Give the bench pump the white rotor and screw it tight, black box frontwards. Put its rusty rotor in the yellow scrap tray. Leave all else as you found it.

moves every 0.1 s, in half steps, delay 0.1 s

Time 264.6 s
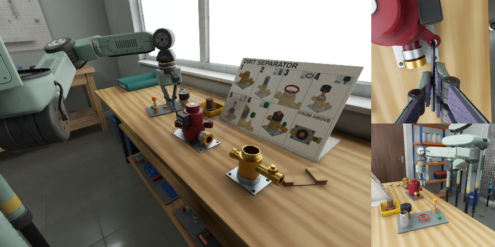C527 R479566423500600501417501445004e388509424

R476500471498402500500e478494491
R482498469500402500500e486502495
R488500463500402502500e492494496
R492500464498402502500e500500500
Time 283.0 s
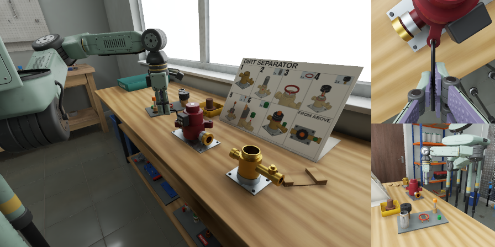C527 R475566411500600500520500402004e385508423

R505506478500442502500e513516511
R502510492498480500500
R500510500
R500508500
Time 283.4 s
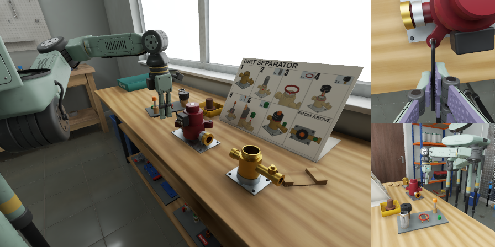C527 R475567408500600500544500410004e386510424

hold
R500502500
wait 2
R500494502502504500500
R500486506502508498500
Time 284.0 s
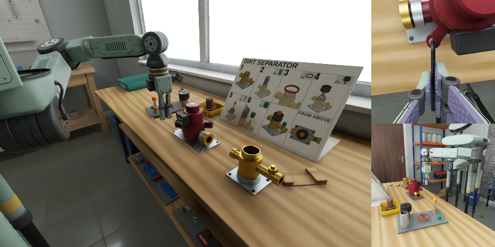C527 R475568408500600500544500410004e386510424

R499486514500522494500
R499490522500536492500
R500494528502546492500
R500496528504544492500
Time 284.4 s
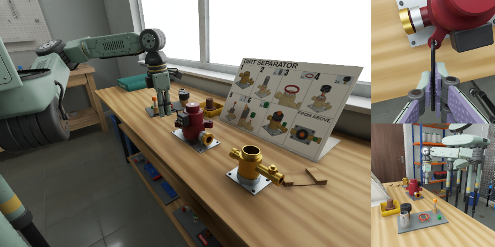C527 R475565412504600500526499403004e383514424

R501498518502528494500
R500498506
hold
hold
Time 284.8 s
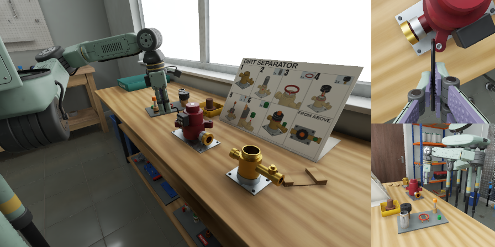C527 R475565415508600501510500400004e381517424

R498506494499502514500
R497510488499502524500
R497510488499502524500
R496508494499500514500
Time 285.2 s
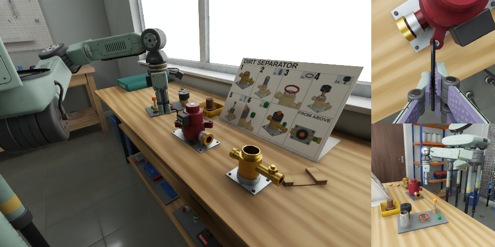C527 R475566413497600500509500400004e388513426

R498508498500500508500
R500510500
hold
R500502500
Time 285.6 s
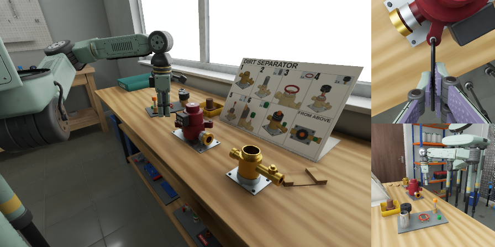C527 R474568412492600499508500400004e390513426

hold
hold
R501500512500526500500
R503502524498548500500
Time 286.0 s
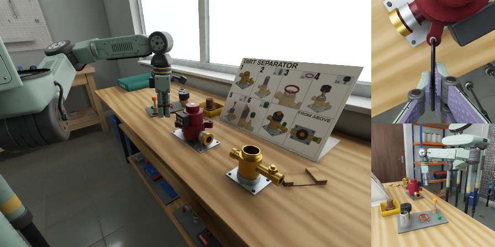C527 R474568413492600500502500400004e390513426

R505502524498552500500
R507500524502548498500
R509500525504546500500
R509500523504540500500e506496500
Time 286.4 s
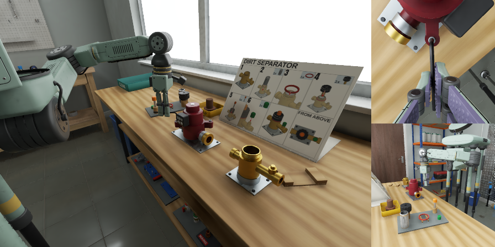C527 R474568416492600500473498404004e390517427

R509500521502534500500e502476494
R511498519502530498500e502478494
hold
R507498512504512498500
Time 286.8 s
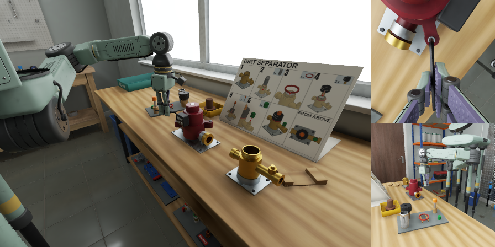C527 R475568418492600501458498409004e390514426

R507498510
hold
R508498508504504500500
R502498498504484500500
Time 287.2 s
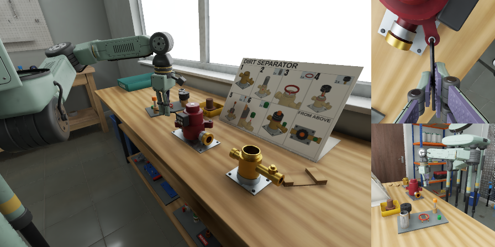C527 R475568418492600502458498409004e390514426

R499496488504466498500
R499498488502470498500
R500496494
R502486498
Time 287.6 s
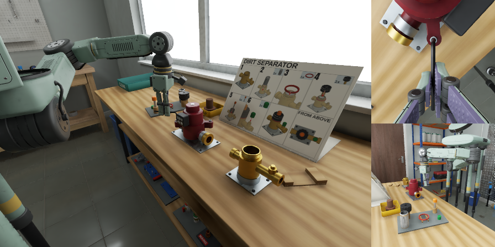C527 R474568416492600502474500403004e390512426

R502470498
R500444498
R500422500
R506414500500506500500
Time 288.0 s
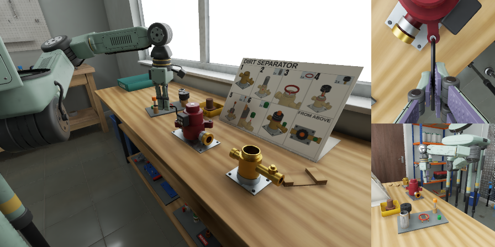C527 R475557416493600502474500403004e390507424

R518420499500518500500
R550450499498548500500
R582478501498576498500
R598498499498592498500
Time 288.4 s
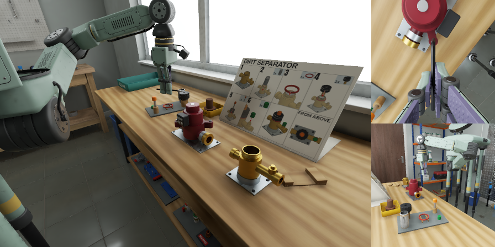C527 R484546416494600503446499416004e400505425

R602502498500596498500
R602502498500598498500
R602502500502598498500e585496493
R602502500502598498500e581492486
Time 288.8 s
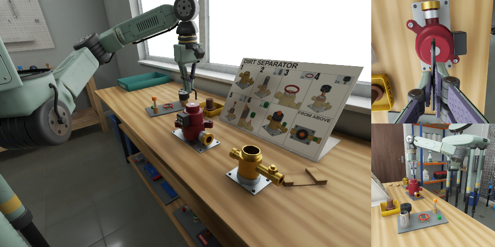C527 R505546417497600505405499469004e420509427

R598502499504594496500e579500486
R578520498504574498500e564520494
R554540499504552498500
R528558500502528498500
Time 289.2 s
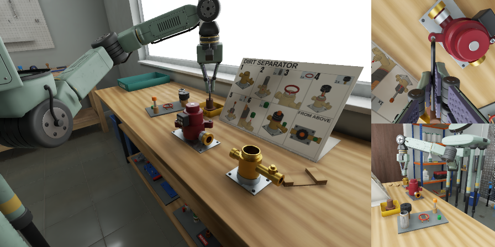C527 R521550416501600507403499523004e434511426

R510564501
R500570502
R498564502
R498542500
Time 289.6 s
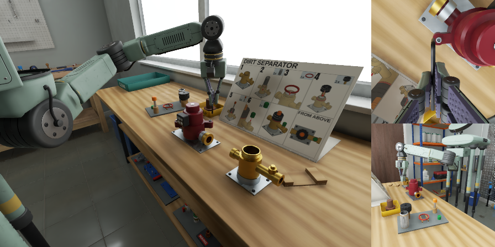C527 R522563417502600508404500527004e433518428

hold
hold
hold
hold
hold
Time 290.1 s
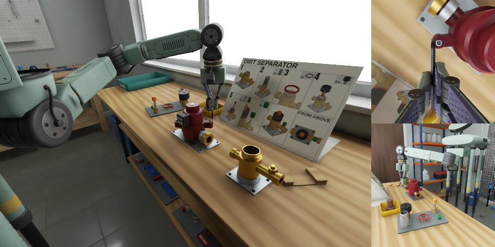C527 R522565417502600508404500527004e433519428

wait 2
R496502506
R491506512502500500500
R491508512
R496510506502502500500
R498510502
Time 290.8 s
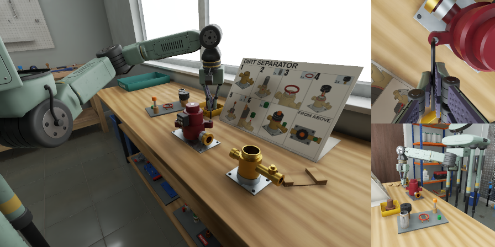C527 R521566418502600509404500527004e431519429

R500508502
R500504502
hold
hold
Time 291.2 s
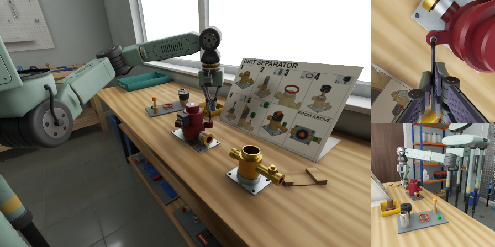C527 R521568419502600509404500528004e431520429

R508500496500526500500
R519502491500552500500
R523502487502564500500
R521502485500564498500
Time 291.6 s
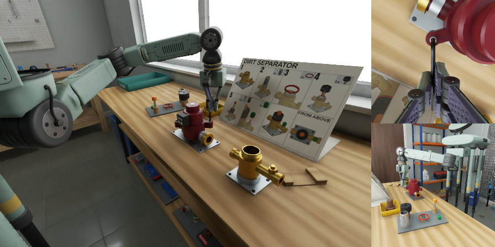C527 R524568417504600508415499553004e433521428

R517502483500564498500
R515502483500564498500
R513502481500560500500
R511502481500558500500
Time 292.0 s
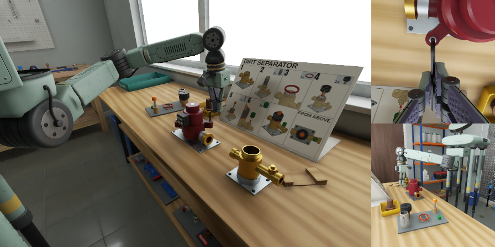C527 R527568414508600506445499584004e435523428

R509502480500556500500
R507502480500552500500
R505502482500548500500
R503502482500544498500
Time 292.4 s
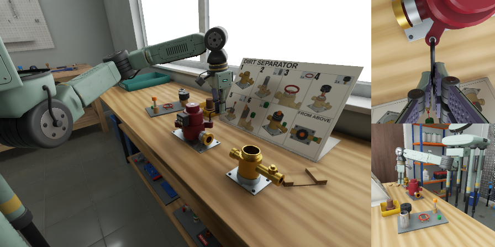C527 R529568410509600503477499597004e437524428

R501502486498538498500
R501502488498532500500
R500502492500520500500
R500502496500512500500
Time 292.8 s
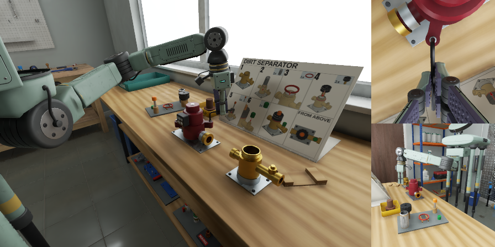C527 R529568408509600501497499600004e437525428

hold
hold
R500500506500486500500
R499500510500472500500
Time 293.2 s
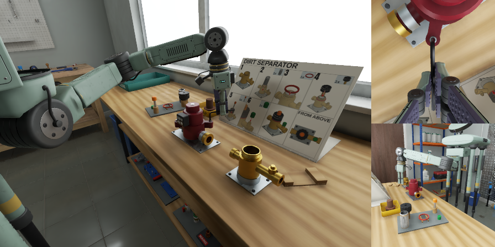C527 R529568408509600501494499600004e437525428

R499500510500476498500
R500498504
R500490502500498500500
R500484502500494500500
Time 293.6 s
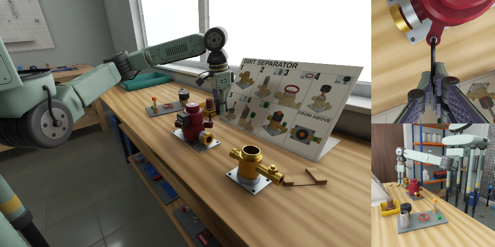C527 R529567409509600502484500599004e437524428

R495488514500462500500
R488496527500426500500
R484502535498406500500e484492503
R480500531500404500500e488490501
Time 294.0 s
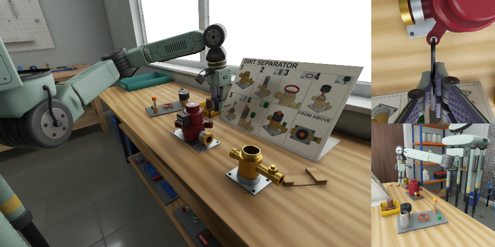C527 R527566414508600505444500583004e435522428

R473500527500402500500
R471498520500408500500
R479500513500440500500
hold
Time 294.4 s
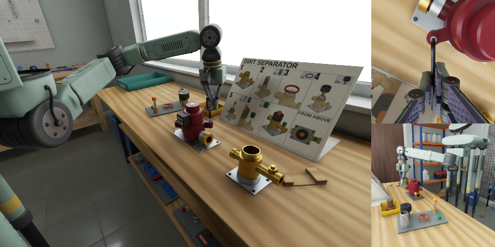C527 R522566418504600509407500537004e431519428

hold
hold
R500504500
R502508500
R502510500
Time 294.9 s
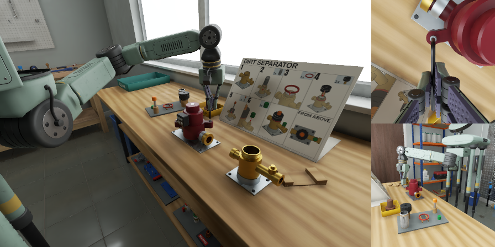C527 R522566418503600509407500536004e431519429

R500508500500498500500
hold
R500502500
hold
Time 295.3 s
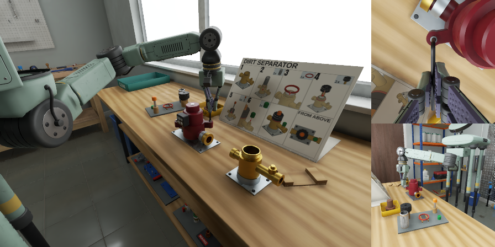C527 R522568418503600509406500535004e431520429

hold
R510502495500530500500
R519502489500560500500
R523502483500570502500
R521500481500566500500
